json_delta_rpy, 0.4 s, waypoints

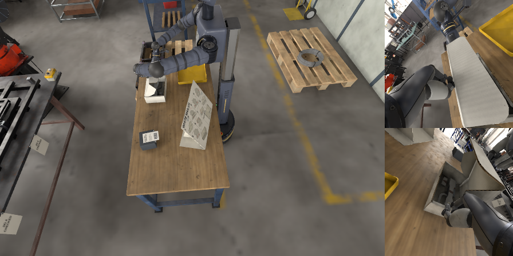R 471 -136 81, 0 0 -100, 23 97 0, 0, tips 34 65 102, 21 42 64, 5 40 64, -10 38 59, -22 38 55. L 545 47 188, 0 1 -100, -15 99 1, 0, tips 33 -65 103, 20 -42 64, 5 -40 64, -10 -37 59, -22 -38 54. Base. Camera 185 1219 1280, 2 -53 -85, -100 6 -6

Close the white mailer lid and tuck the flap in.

{"right": {"position": {"x": -0.2, "y": 0.9, "z": 0.5}, "rotation": {"roll": -0.2, "pitch": 0.0, "yaw": 0.0}, "thumb": {"thumb_x": -0.2, "thumb_y": 0.9, "thumb_z": -0.3}, "index": {"index_x": 0.0, "index_y": -0.2, "index_z": 0.0}, "middle": {"middle_x": 1.0, "middle_y": -0.4, "middle_z": -0.1}, "ring": {"ring_x": -0.1, "ring_y": 0.0, "ring_z": -0.1}, "little": {"little_x": 0.5, "little_y": -0.3, "little_z": -0.1}}, "left": {"position": {"x": -23.7, "y": 1.4, "z": -19.0}, "rotation": {"roll": -0.1, "pitch": 0.2, "yaw": -0.1}, "thumb": {"thumb_x": 1.4, "thumb_y": -1.1, "thumb_z": -1.1}, "index": {"index_x": 0.0, "index_y": 0.2, "index_z": 0.4}, "middle": {"middle_x": 0.0, "middle_y": 0.0, "middle_z": -0.1}, "ring": {"ring_x": -0.1, "ring_y": 0.0, "ring_z": -0.1}, "little": {"little_x": 0.2, "little_y": 0.6, "little_z": 0.7}}, "base": {"forward": -0.1, "left": 0.0, "turn_left": 0.0}}
